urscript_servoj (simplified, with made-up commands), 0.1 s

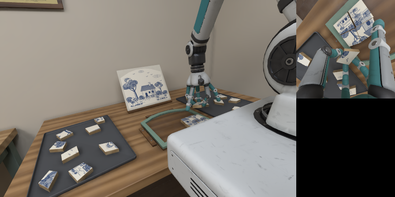R joints 20 22 120 -5 44 -14, 449 -159 76, -12 -2 -99, 99 -3 -12, 34, tips 0 -25 146, 99 -32 141, 16 21 146, -15 20 146, -89 -29 145. Torso joints 692. Base. Camera -8 317 341, 86 -38 -34, -43 -90 -9
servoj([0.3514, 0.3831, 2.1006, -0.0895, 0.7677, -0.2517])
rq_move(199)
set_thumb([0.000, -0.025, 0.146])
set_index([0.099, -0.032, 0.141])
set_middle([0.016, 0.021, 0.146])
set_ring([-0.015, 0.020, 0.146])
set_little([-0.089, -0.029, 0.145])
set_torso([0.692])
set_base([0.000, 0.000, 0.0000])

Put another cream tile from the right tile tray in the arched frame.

servoj([0.3197, 0.4058, 2.0671, -0.0939, 0.8125, -0.0514])
rq_move(224)
set_thumb([0.000, -0.018, 0.144])
set_index([0.100, -0.033, 0.140])
set_middle([0.012, 0.015, 0.144])
set_ring([-0.011, 0.016, 0.145])
set_base([0.000, 0.000, 0.0001])
